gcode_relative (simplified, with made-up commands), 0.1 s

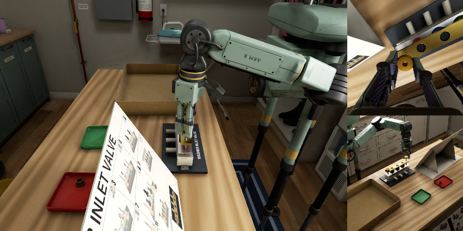R 574 323 1029, 1 0 -100, -47 -88 0, 27. Base. Camera 638 844 1383, -4 -85 -52, -100 2 4

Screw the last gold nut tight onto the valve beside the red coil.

G91 G1 X0.2 Y0.1 Z-1.3 A0.0 B0.0 C0.0 S22.2
